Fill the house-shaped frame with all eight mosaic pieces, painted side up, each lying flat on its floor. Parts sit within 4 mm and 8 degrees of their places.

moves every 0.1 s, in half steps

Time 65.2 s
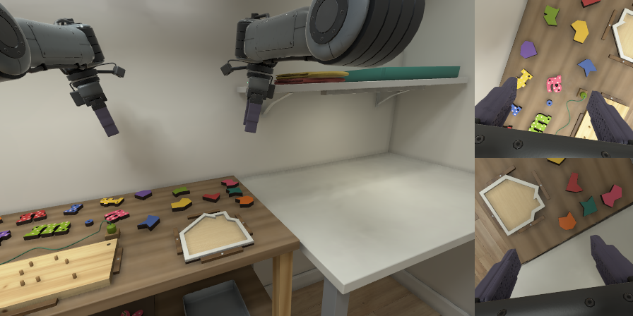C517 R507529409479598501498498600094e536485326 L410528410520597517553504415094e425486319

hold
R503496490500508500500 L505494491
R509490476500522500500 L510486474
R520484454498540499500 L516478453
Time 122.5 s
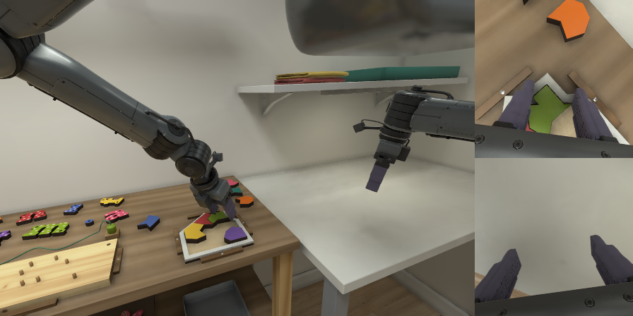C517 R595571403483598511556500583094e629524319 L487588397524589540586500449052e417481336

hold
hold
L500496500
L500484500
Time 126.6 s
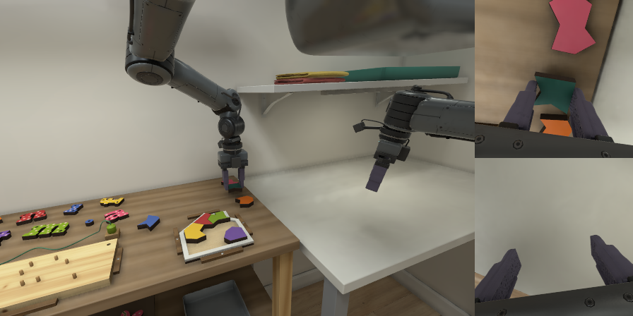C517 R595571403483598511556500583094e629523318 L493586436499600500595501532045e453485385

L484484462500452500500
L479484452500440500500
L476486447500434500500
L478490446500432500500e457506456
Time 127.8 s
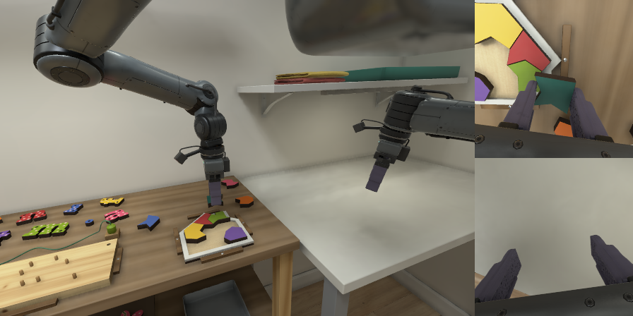C517 R595571403483598511556500583094e629524319 L480580401499600500474500596045e428484359

L487498444500432500500
L487500444500432500500
L489502445500432500500
L490500447500434500500
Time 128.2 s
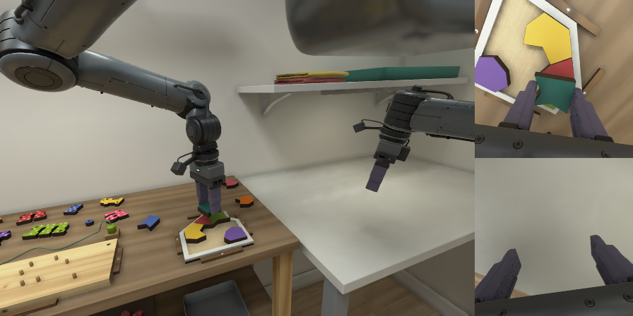C517 R595571403483598511556500583094e629524319 L477580388499600500429499570045e423486348

L490502447500434500500
L490502447500432500500
L492502450500432500500e484494456
L494504450500432500500e485492458
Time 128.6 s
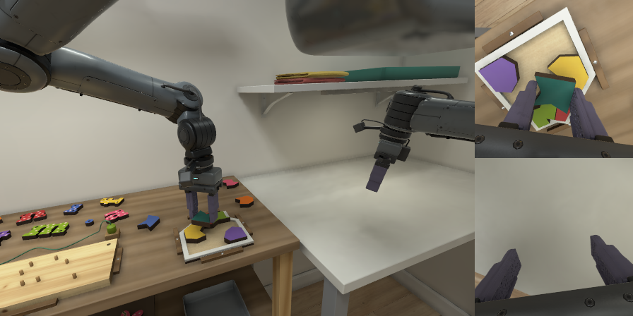C517 R595571403483598511556500583094e629523319 L475580377499600500403499525045e420486338

L494506450500432500500
L493506452500436500500
L493506460500442500500
L493506467500452500500
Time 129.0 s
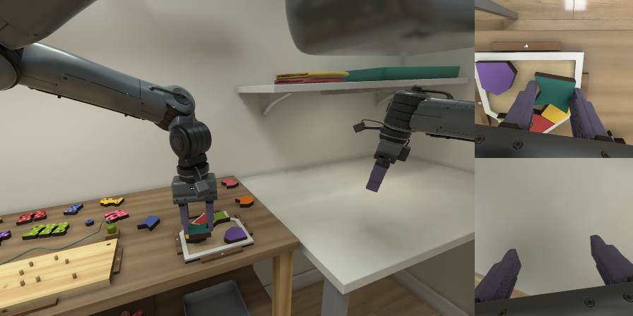C517 R595572403483598511557500582094e629523319 L474582367499600500402499478045e418485329

L497504476500466500500
L498504485500478500500
L499510496
L498512499
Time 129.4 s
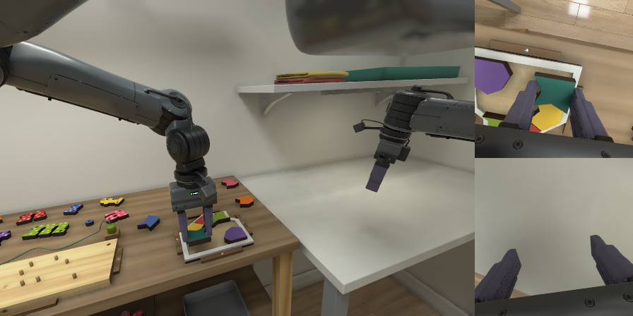C517 R595571403483598511557500583094e629523319 L473584364499600500406499465045e417485325

L500508500500500500500
hold
hold
hold
L499504502502500499500
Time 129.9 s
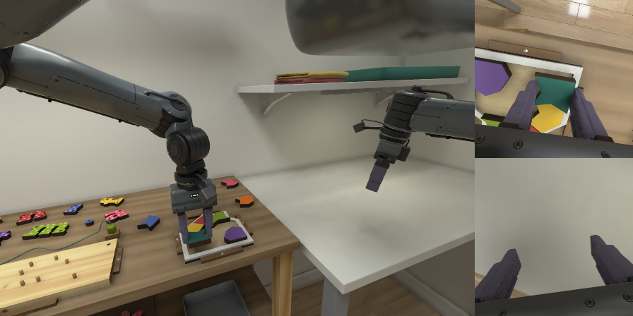C517 R595571403483598511556500583094e629523318 L473584364499600500406499465045e418485325

L497510503504500499500
L498512501
L500512500
L500514500
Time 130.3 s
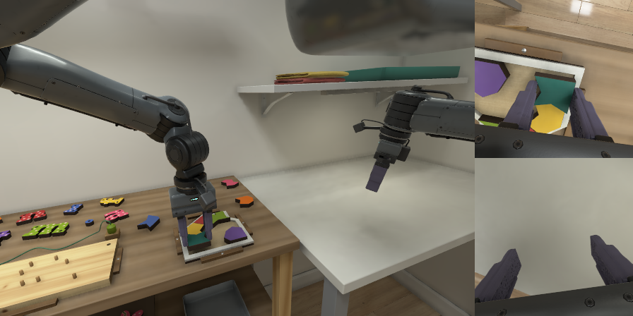C517 R595571403483598511557500583094e629523318 L473587365500600501406500465045e418486324

L500516500
L501512498
L499508498
hold
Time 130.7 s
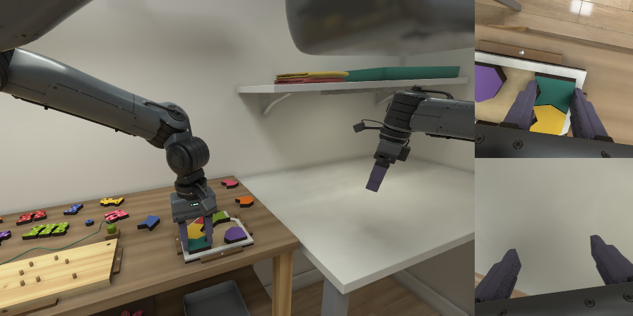C517 R595571403483598511556500583094e629523318 L473589364500600501406500465045e418487324

L500502500
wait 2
L500502500500500500510
L500502500500500500507
hold
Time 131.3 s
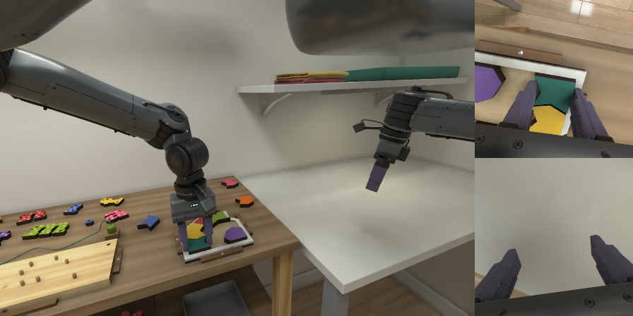C517 R595572403483598511556500583094e629523319 L473590364500600501406500465053e418487324

hold
hold
hold
L500490500
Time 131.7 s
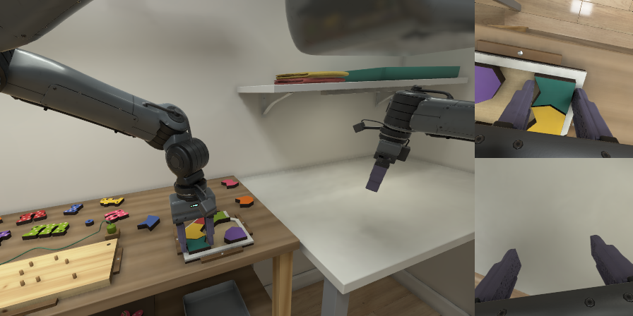C517 R595571403483598511556500583094e629523318 L473590364500600501406500465052e418487324

L500474500
L504466509500508500515
L512466522500520500500
L523468542500534500500
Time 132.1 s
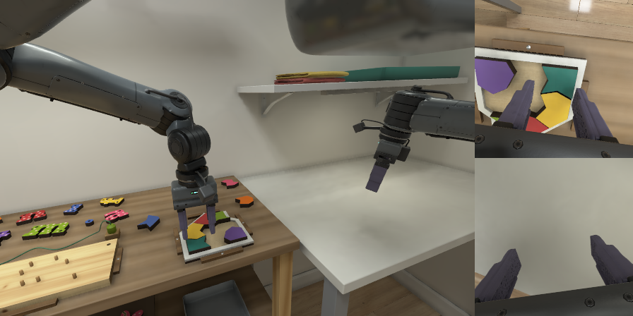C517 R595572403483598511557500583094e629523318 L475582368500600502403500475056e418485326

L534472562498550499500
L539478572498558499500e523508592
L541484574500560500500e524488605
L539488574499560502500e527478608
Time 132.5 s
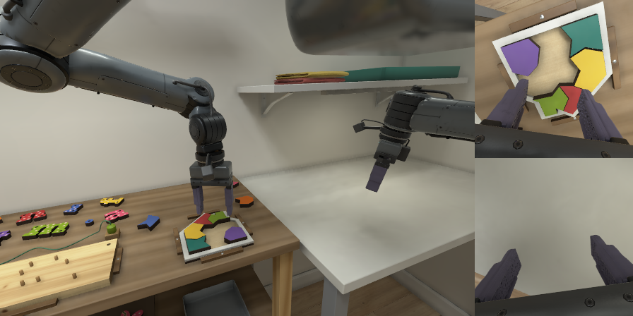C517 R595572403483598511557500582094e629523318 L484578384501600501402500520067e422486345

L538492576499560502500e534472606
L540496576500560500500e540478591
L540500576500560500500e545492576
L540506576500558500500e548496570
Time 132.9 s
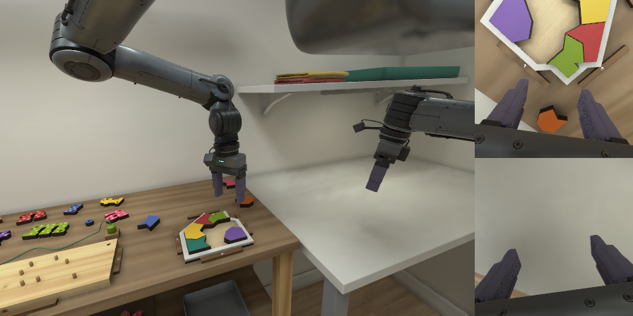C517 R595572403483598511557500582094e628523318 L492577401500600500421500562067e431482365

L542510577500558500500e553498568
L539510574500556500500
L534510562500550500500
L526510547502538501500
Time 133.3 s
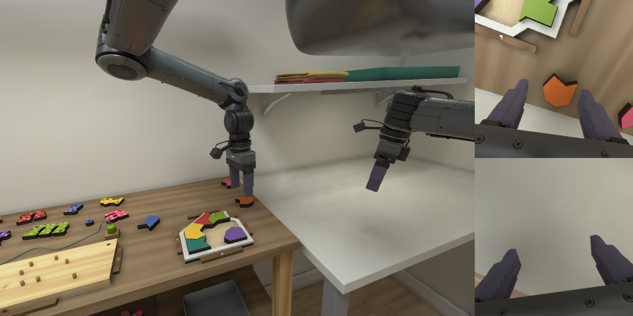C517 R595571403483598511556500583094e629523319 L501580416500600500452500588067e443482379

L518510532502524501500
L510512517500512500500
L502514507
L500512500
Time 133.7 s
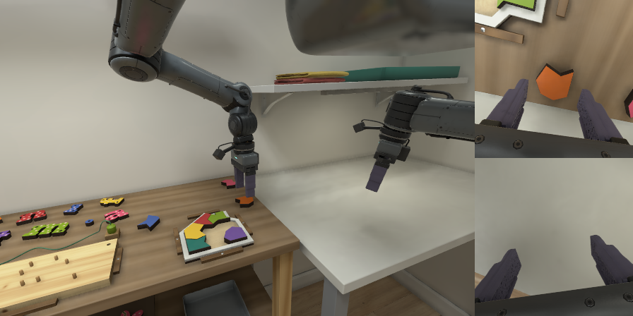C517 R595571403483598511556500583094e629523319 L503583419500600500459500591067e447482382

hold
hold
hold
L500516500500502500500
L502530501
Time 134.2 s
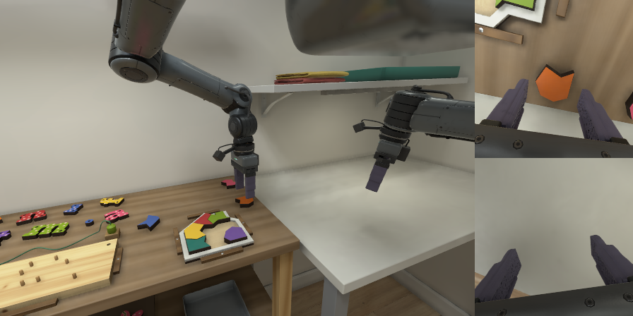C517 R595571403483598511557500583094e629523319 L503584419500600500460500592067e448483382

L502534501
L500530500
L500520500
L500510500502500501460
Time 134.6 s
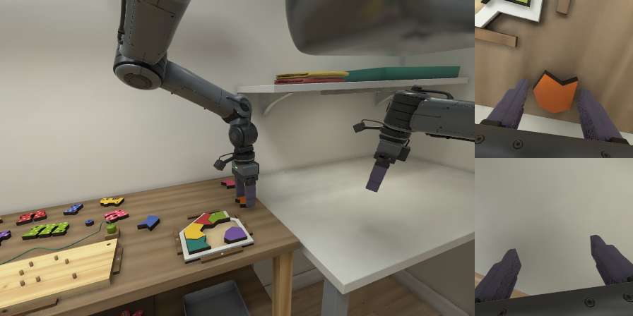C517 R595571403483598511556500583094e629523319 L503591419500600500460500592067e450487382

L500504500500500500460
L500502500500500500460
L500500500500500500460
L500500500500500500490
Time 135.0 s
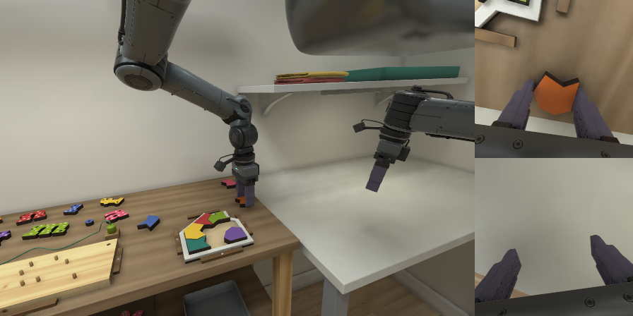C517 R595571403483598511556500583094e629523319 L503591419500600500460500592053e450487381

L500500500500500500490
L500498500500500500490
L500486500
L498474499500502500500
L493474494500514500500
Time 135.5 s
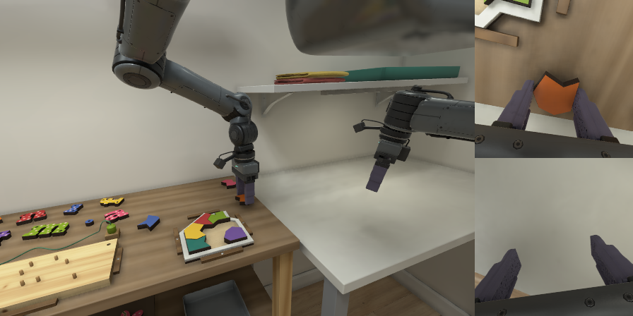C517 R595571403483598511556500583094e629523319 L503588419500600500461500592053e449486381

L491478487500532500500
L486482477500552500500e480470498
L482484470500564500500
L480484469500570500500
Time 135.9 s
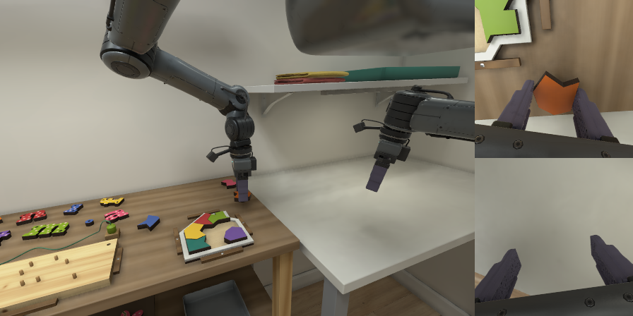C517 R595571403483598511556500583094e629523319 L500584414500600500496500600053e444480381

L480488467499572502500
L482490468499572502500
L484492468498572499500
L485494466498572499500e481474492
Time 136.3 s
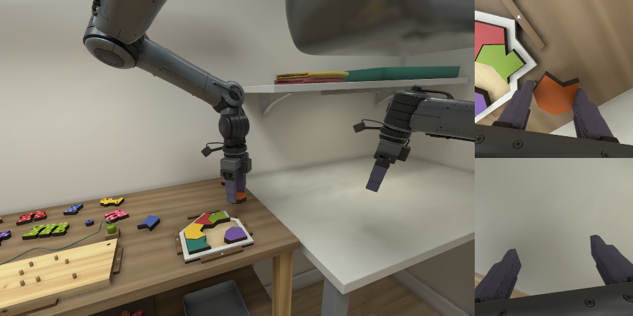C517 R595571403483598511557500583094e629523319 L496581407500600500550500587053e439475378

L485494466500570500500e485474494
L487494467500572500500e484476491
L487496465500572500500e486478492
L488498463500572500500
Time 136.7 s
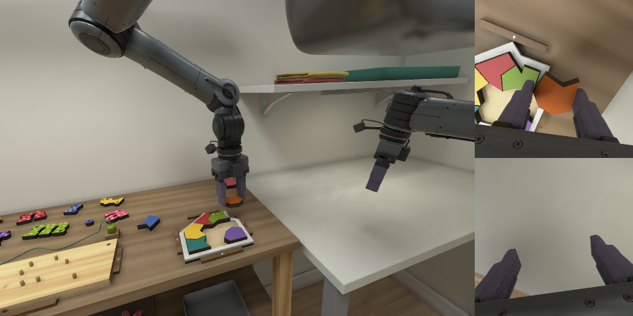C517 R595572403483598511557500582094e629523318 L492580400500600500588500547053e436469377

L488500461498572499500
L488500461498572499500
L488500461500572500500e480504475
L489500459500572500500e479506473
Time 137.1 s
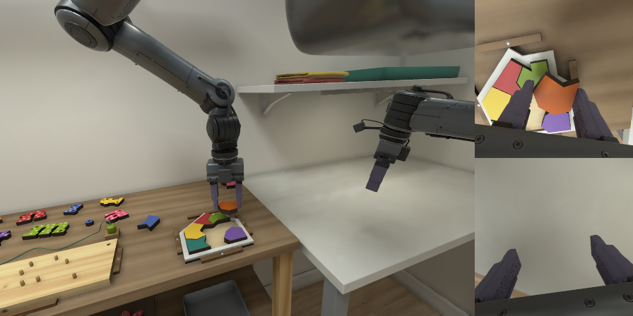C517 R595571403483598511556500583094e629523319 L490580391500600500600500493053e432468373

L490502455500572500500e479508471
L490504457500572500500e478510469
L488504455500570500500e478516462
L488504455500572500500e476514460
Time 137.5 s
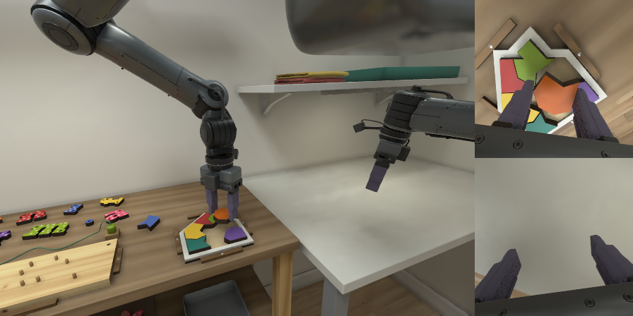C517 R595571403483598511557500582094e629523319 L487581381500600500581500442053e427470366

L486506454500570500500e477516456
L486506461500562500500e479516456
L489506466500552500500
L492506477500538500500
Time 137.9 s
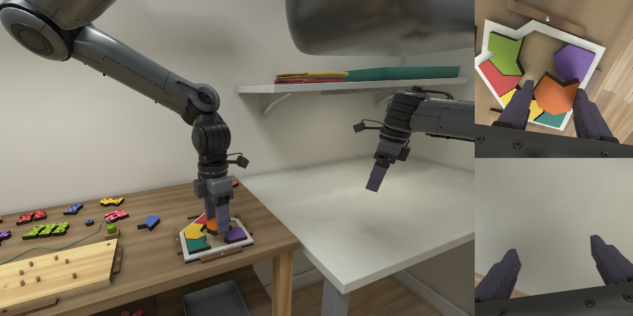C517 R595571403483598511556500583094e629523319 L484582372500600500545501411053e423473357

L496506486500524500500e494508484
L498510493e497516482
L499512496e500518485
L500508500500500500500e500512492
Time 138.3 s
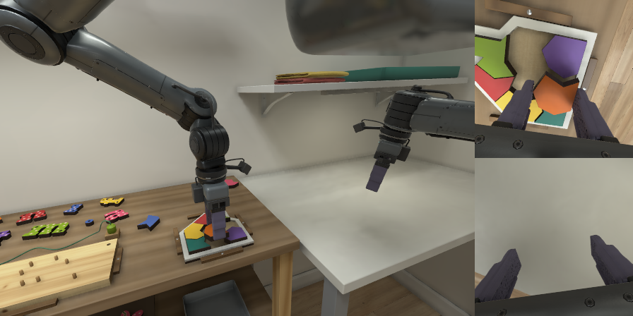C517 R595571403483598511556500583094e629523318 L484584370500600500535500406053e422475354

hold
hold
hold
L501504498
